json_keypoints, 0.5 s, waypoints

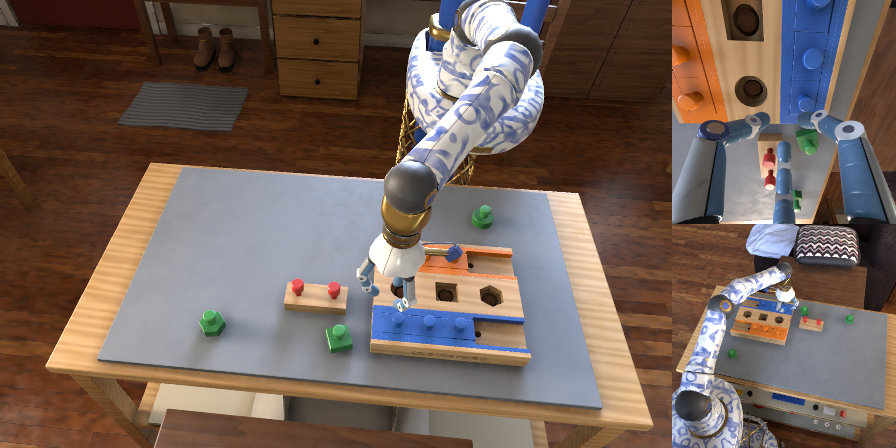R 670 -166 110, 4 -2 -100, 88 -47 4, 37, tips 0 -27 146, 23 13 146, -23 14 146. Base. Camera 1153 -220 843, -65 -6 -76, -10 99 1
{"arm": {"points": [665.2, -164.2, 230.4, 644.4, -153.0, 109.3, 694.9, -179.7, 111.7], "thumb": [0.0, -26.7, 146.2], "index": [22.7, 13.1, 146.2], "middle": [-23.1, 13.6, 146.4]}, "base": [0.0, 0.0, 0.000]}

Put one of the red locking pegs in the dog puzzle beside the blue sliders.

{"arm": {"points": [646.0, -268.9, 222.2, 617.8, -268.6, 102.1, 675.2, -271.2, 102.4], "index": [22.3, 12.5, 146.4], "middle": [-23.2, 12.9, 146.3]}}
